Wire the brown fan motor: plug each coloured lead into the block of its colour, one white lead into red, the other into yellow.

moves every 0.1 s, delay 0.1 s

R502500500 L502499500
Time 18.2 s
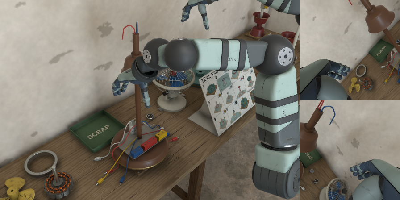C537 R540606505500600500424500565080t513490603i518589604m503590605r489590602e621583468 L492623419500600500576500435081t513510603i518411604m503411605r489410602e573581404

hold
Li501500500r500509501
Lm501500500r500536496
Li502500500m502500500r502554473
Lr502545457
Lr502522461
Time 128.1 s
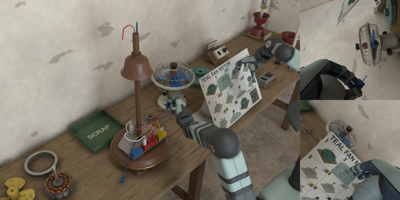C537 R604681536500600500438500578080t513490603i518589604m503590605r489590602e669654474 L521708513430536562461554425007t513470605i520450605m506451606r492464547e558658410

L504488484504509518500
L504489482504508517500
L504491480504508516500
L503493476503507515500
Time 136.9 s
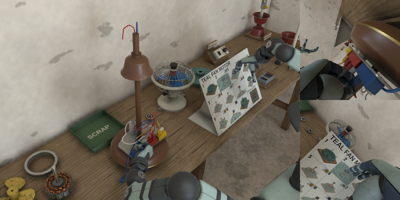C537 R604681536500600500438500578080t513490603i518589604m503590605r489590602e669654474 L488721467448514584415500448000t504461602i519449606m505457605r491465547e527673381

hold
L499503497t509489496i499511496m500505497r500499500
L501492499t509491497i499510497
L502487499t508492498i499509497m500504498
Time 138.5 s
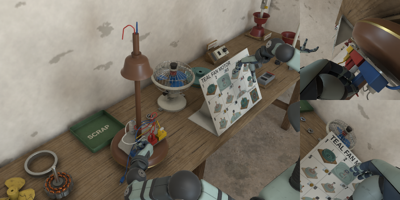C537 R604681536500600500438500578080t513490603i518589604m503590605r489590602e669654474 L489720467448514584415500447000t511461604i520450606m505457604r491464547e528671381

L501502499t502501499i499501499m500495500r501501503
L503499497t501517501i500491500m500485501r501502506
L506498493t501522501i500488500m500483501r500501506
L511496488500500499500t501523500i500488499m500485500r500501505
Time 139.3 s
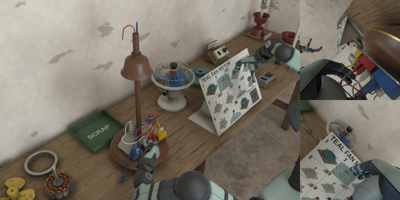C537 R604680536500600501438500578080t513490603i518589604m503590605r489590602e669654474 L498717461446516583417505445035t513485604i520438605m506438605r492466555e536664376

L544497516503496490500
L544498528503495489500t500499500
L540499536502495488500
L534500540501495488500
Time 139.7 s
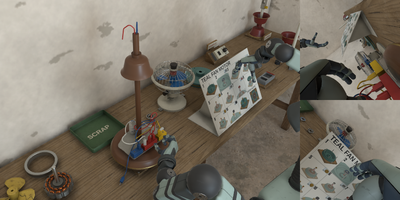C537 R604680536500600501438500578080t513490603i518589604m503590605r489590602e669654474 L516716471443520580423521440034t513484605i520438605m506438605r492466555e542660383

L527500541500494488500
L520500541500493488500
L513501539499493489500
L508502536499494489500
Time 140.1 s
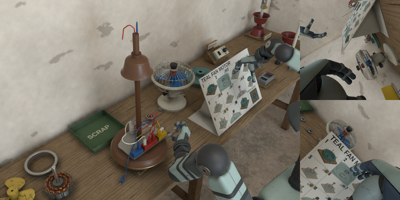C537 R604681536500600500438500578080t513490603i518589604m503590605r489590602e669654474 L526717489440531574434534433034t513484605i520438605m506438605r492466555e552657400

L503503533499494489500
L499504530498493488500
L497504529497492488500
L494506529497491487500
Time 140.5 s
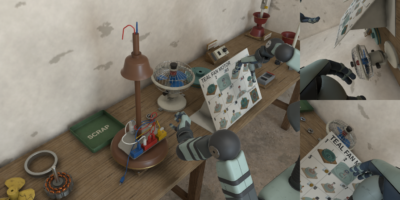C537 R604681536500600500438500578080t513490603i518589604m503590605r489590602e669654474 L526719504439542567448543426034t513484605i520438605m506438605r492466555e560658411

L492508528496489485500
L490509527495487483500
L488511525495486481500
L487512523495485480500
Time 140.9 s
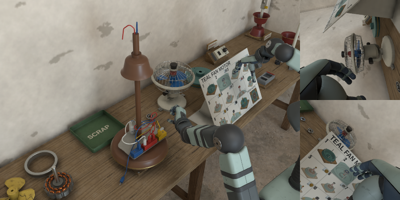C537 R604681536500600500438500578080t513490603i518589604m503590605r489590602e669654474 L522723517441560554473548417034t513484605i520438605m506438605r492466555e562662419

L487513520494484480500
L487515517494483480500
L488515514494483480500
L490515511494483480500
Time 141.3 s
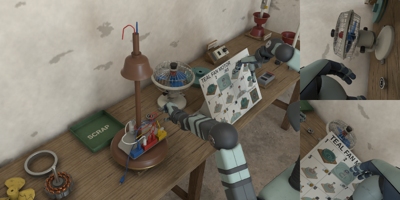C537 R604681536500600500438500578080t513490603i518589604m503590605r489590602e669654474 L517731525453581535509544410034t513484605i520438605m506438605r492466555e559669428

L492516508494483481500
L493518505493483481500
L494518504493483480500
L494519503494483481500
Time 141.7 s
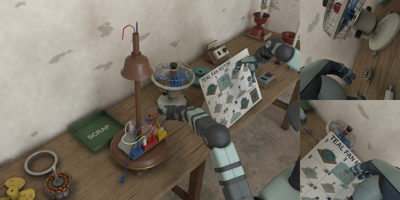C537 R604681536500600500438500578080t513490603i518589604m503590605r489590602e669654474 L514739528473595516544527414034t513484605i520438605m506438605r492466555e557677435

L496520501494484483500
L498519500495486485500
L498517499496489488500
L498514499497492492500
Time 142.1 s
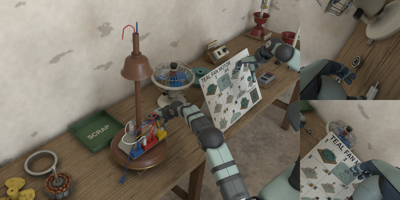C537 R604681536500600500438500578080t513490603i518589604m503590605r489590602e669654474 L513748529496600505567506426034t513484605i520438605m506438605r492466555e555688441

L499511499499495495500
L500507499
hold
L500500498500500500500
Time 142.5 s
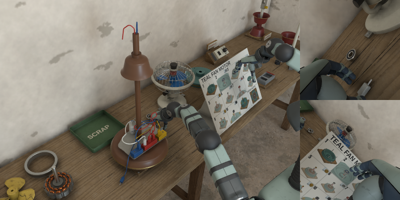C537 R604681536500600500438500578080t513490603i518589604m503590605r489590602e670653474 L512753529502600504572501430034t513484605i520438605m506438605r492466555e554691443

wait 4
L500499498
hold
L499499498
hold
hold
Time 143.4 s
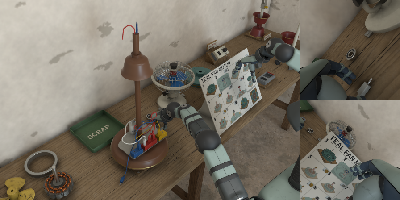C537 R604681536500600500438500578080t513490603i518589604m503590605r489590602e669654474 L512753529502600503572501430034t513484605i520438605m506438605r492466555e554691443

L501502498500497500500t500498500i500501500m500502500
L502504498500495500500t500495500i500504500m500505500
L503507499500494500500t500495500
L502508499500494500500t500495500i500504500m500505500
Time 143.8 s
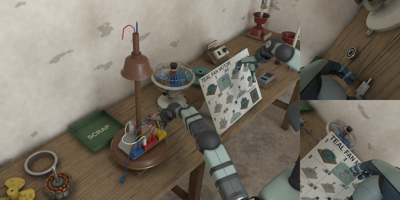C537 R604681536500600500438500578080t513490603i518589604m503590605r489590602e669653474 L513754529502600503575501434028t513481605i520440605m506441605r492466555e555692444

L501507499500496500500t500496500i500504500m500505500
L500504499t500496500i500504500m500505500
Lt500496500i500504500m500505500
Lt500496500i500504500m500505500
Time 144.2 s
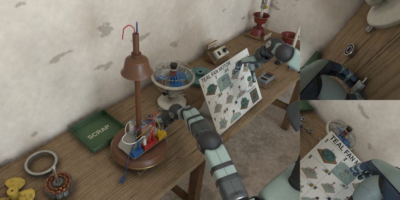C537 R604681536500600500438500578080t513490603i518589604m503590605r489590602e669653474 L513757529502600503578500438018t513476605i520445605m506447605r492466555e556694445

Lt499496500i500504500m500505500
Lt499495500i500504500m500505500
Lt500495500i500504500m500505500
Lt500500499i500504500m500500499
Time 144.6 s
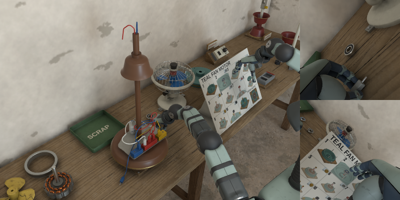C537 R604681536500600500438500578080t513490603i518589604m503590605r489590602e669653474 L513757529502600503578501438010t513473605i520449605m506451606r492466555e556694445

Li500505500
Lt500491497i499502499m499505498
Lt501483495i499503498m499508497r500500498
Lt502479493i499505497m499510496
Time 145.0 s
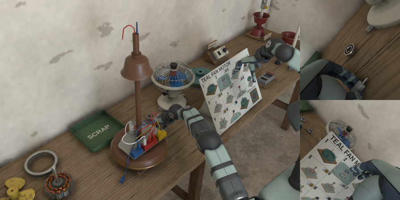C537 R604681536500600500438500578080t513490603i518589604m503590605r489590602e669654474 L513757529502600503578500438009t512473604i520451605m505452605r492466555e556694445

Li499507498r500500497
Lt502482494i499508497
Lm499510495r500500498
Lr500500498
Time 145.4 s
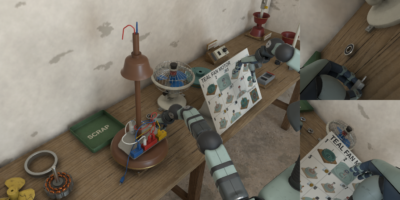C537 R604681536500600500438500578080t513490603i518589604m503590605r489590602e669654474 L513757529502600503578500438007t513471604i520451605m505452605r492466552e556694445

L501495499
L501488498501501500500r500500498
L502477496501503501500
L504468494502506502500t501482493r500499498
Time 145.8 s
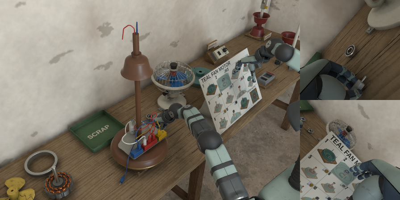C537 R604681536500600500438500578080t513490603i518589604m503590605r489590602e669654474 L513754529502600504577501437007t513471605i520451605m504452605r492466550e556690443

L509462491504510503500
L514458486505512504500
L518462480506514505500r500499499
L521469475507517506500
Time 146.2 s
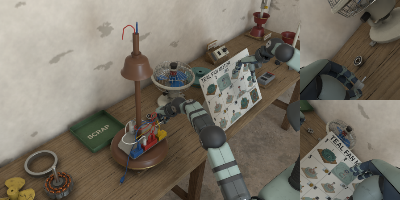C537 R604681536500600500438500578080t513490603i518589604m503590605r489590602e669653474 L518737525497599510566509426007t513471605i520451605m504452605r492465548e556673431

L523476470509518507500e490467454
L523482465510518508500m500511495r500499499e488472451
L520488462511518510500
L517492460512519512500
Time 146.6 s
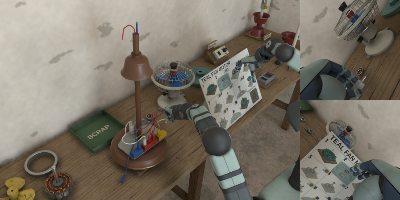C537 R604681536500600500438500578080t513490603i518589604m503590605r489590602e669654474 L528727512489596526542528413007t513471605i520451605m504452605r492464547e552660409

L512495461512518513500
L507496463513516515500
L503496468512513517500
L499496473512511519500
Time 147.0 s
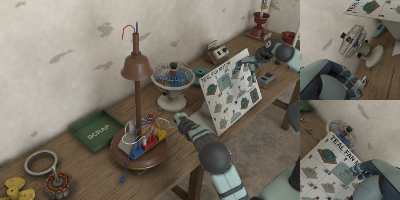C537 R604681536500600500438500578080t513490603i518589604m503590605r489590602e669654474 L532724497478585547510550414007t513471605i520451605m504452605r492464547e546658390

L497496478510508521500t500483494
L495495483508505522500
L496494488507503524500
L496495491505501526500
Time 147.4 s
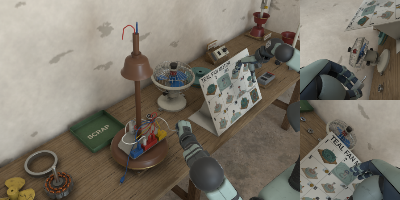C537 R604681536500600500438500578080t513490603i518589604m503590605r489590602e669654474 L530721488458567561483560422007t513471605i520451605m504452605r492464547e540661382

L496496493502498527500
L497495495499497527500
L499496498497496527500
L499497499496495527500
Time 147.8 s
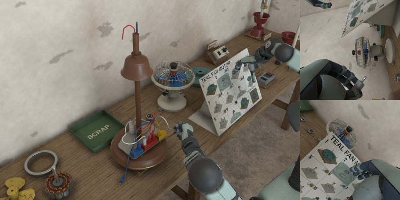C537 R604681536500600500438500578080t513490603i518589604m503590605r489590602e669654474 L528718486434545560462549421007t512471605i520451605m504452605r492464547e544659385

L500499499494495526500
L500499500493494526500
L498500501492494524500e533491525
L495500502492495521500
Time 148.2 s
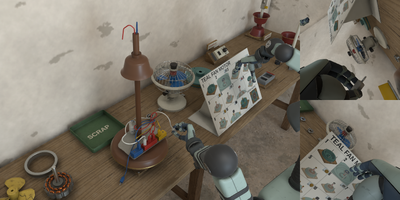C537 R604681536500600500438500578080t513490603i518589604m503590605r489590602e669654474 L527717485416520550454523414007t512471605i520451605m504452605r492464547e557654395

L489501504493496517500
L485501507494497513500
L482501508496498508500
L482501508498499504500
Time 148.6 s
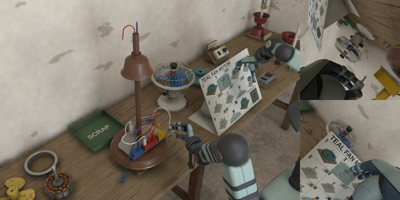C537 R604681536500600500438500578080t513490603i518589604m503590605r489590602e669654474 L521717488411505544456502410007t512471605i520451605m504452605r492464547e560654402

L485501507
L491500505
L496499502
hold
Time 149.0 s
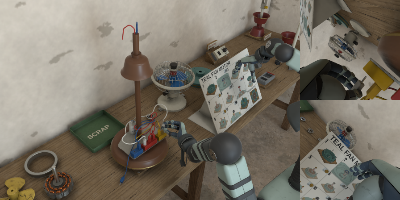C537 R604681536500600500438500578080t513490603i518589604m503590605r489590602e669654474 L515718491410504544456500410007t512471605i520451605m504452605r492464547e557656403

hold
hold
L501500499498500501500
L501501500496500503500
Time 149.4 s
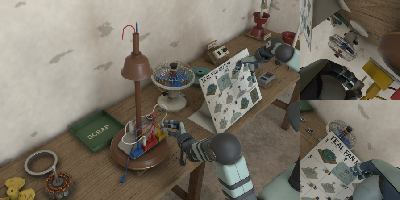C537 R604681536500600500438500578080t513490603i518589604m503590605r489590602e669654474 L515718491410504544456499410007t512471605i520451605m504452605r492464547e557656403

L502501500497500503500
L502502500498500502500
L501503500498500501500
L500503500
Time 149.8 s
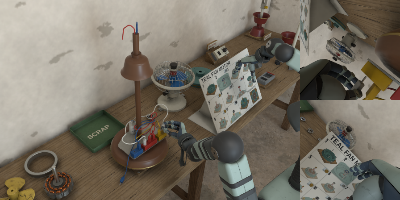C537 R604681536500600500438500578080t513490603i518589604m503590605r489590602e669654474 L516719491410503544456493410007t512471605i520451605m504452605r492464547e559656404

L500503500
L500503499t499483494i498508497m501511494
L500502499
hold
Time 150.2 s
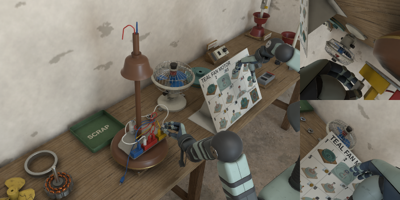C537 R604681536500600500438500578080t513490603i518589604m503590605r489590602e669654474 L516720492410503544456493410007t512471605i519451605m506452605r492464547e558656405

Li499507498m498510495
hold
hold
L500503498
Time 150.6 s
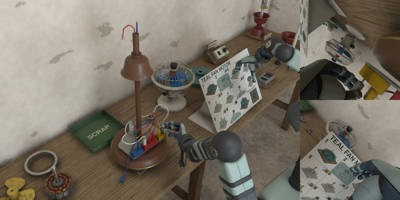C537 R604681536500600500438500578080t513490603i518589604m503590605r489590602e669654474 L516720492410503544456493410007t511471605i519451605m505452605r492464547e558656405

L500505498
L499507498t501482493m500511494
L499508497
hold
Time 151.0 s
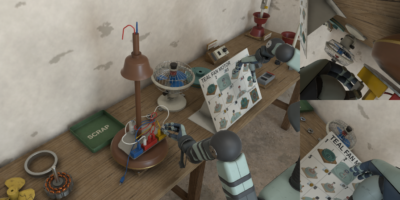C537 R604681536500600500438500578080t513490603i518589604m503590605r489590602e669654474 L516722491410502544456494410007t511471605i519451605m505452605r492464547e557657407

L499504498
Lt502483494
hold
Lt502487496i499505498m500508496
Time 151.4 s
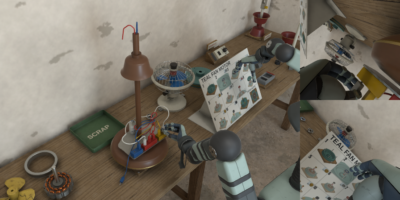C537 R604681536500600500438500578080t513490603i518589604m503590605r489590602e669654474 L516722491410502544456494410007t511471605i519451605m505452605r492464547e557657407

L499503498t500495499i500502499m500503499
L499501498t500501500i500499500m500499500
L500500499
L500497499500500498500i500499500m500499500
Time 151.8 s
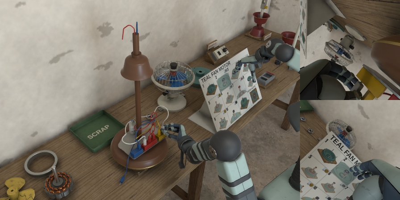C537 R604681536500600500438500578080t513490603i518589604m503590605r489590602e669654474 L516722491410503544456493410010t510473605i519450605m505451606r492464547e558657406

L499488499500500492500t500501500i500499500m500499500
L497481499500500487500t500503500i500497500m500497500
L497485499500500490500t500504500i500497500m500496500
Lm500497500
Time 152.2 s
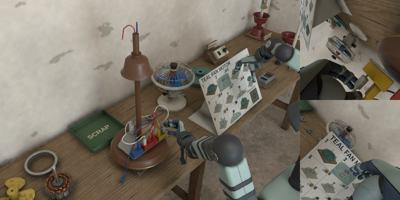C537 R604680536500600501438500578080t513490603i518589604m503590605r489590602e669654474 L515717491411515544456500410015t511475605i519447605m505448606r492464547e558655399

Lm500499500
Lt501500500m500499500r500501504
hold
Lt501499500r500501504
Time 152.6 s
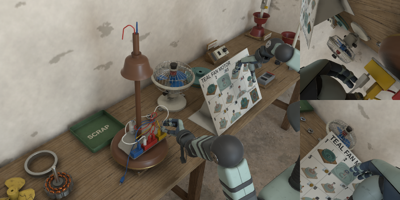C537 R604681536500600500438500578080t513490603i518589604m503590605r489590602e669654474 L515717491411516544456500410017t511476605i519446605m505446606r492465550e558655399

Lt501495500i500503500m500505500r500502506
Lt501494500i500505500m500506500
Lt501494500m500506500
Lt500494500i500505500m500506500r500500501
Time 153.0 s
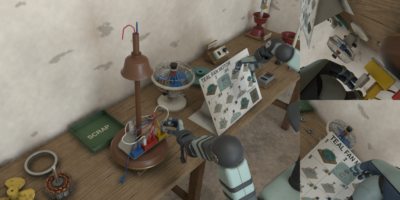C537 R604681536500600500438500578080t513490603i518589604m503590605r489590602e669654474 L515717491411516544456500410008t512471605i520450605m505451606r492467555e558655399

Lt500494500i500505500m500506500
Lt500498499i500501499m500502499
Lt501490497i499506498m500505498r500500499
Lt502483494i498510497m499508496r500500497
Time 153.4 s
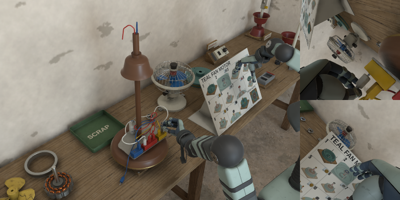C537 R604681536500600500438500578080t513490603i518589604m503590605r489590602e669654474 L515717491411516544456500410003t512469605i520451606m505455605r492467555e558655399

Lt502480492i498512496m499510495
hold
Lr500500498
L500500499r500500498
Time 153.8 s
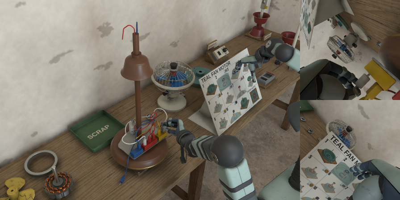C537 R604681536500600500438500578080t513490603i518589604m503590605r489590602e669654474 L515717491411516544456500410000t512467605i520451606m505457605r492467552e558655399

L500501498r500500498
L500502498r500500498
L499505499
L499508499r500499498
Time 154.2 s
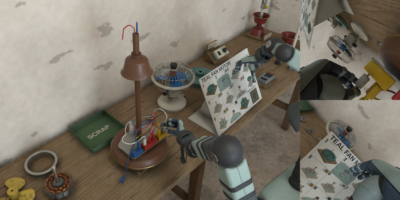C537 R604680536500600500438500578080t513490603i518589604m503590605r489590602e669654474 L515717491411515544456500410000t511467604i520451606m505457605r492467550e557655400

L499511498
L499514498
L499516498r500499498
L498517498
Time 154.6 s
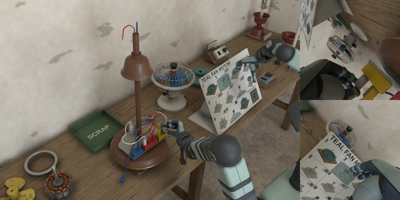C537 R604681536500600500438499578080t513490603i518589604m503590605r489590602e669654474 L515719492411514544456501410000t510467604i520451606m505458605r492465548e556656402

L497517497
hold
hold
L497515496
hold
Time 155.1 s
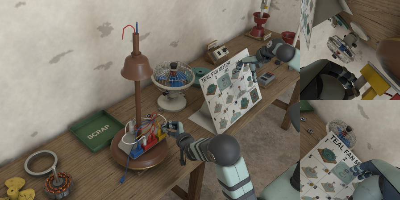C537 R605681536500600501438499578080t513490603i518589604m503590605r489590602e669654474 L515720491411513544456501410000t509466604i520451606m505458604r492465547e555656402

hold
L499502498t505485494i498511496m500506497r500499500
L500491499t504487496i499510497m500505498
L500490499t504488496i499509497m500504498
